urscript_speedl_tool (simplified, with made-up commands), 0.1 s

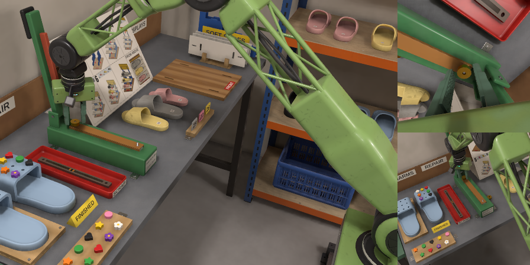R -295 752 1165, -3 100 8, -94 0 -35, 36. Camera 834, 5 54 84, 100 -10 0

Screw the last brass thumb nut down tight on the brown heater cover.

speedl(in_tool([0.024, -0.077, -0.151, -0.09, 0.08, -1.27]), a=5)
rq_move(152)
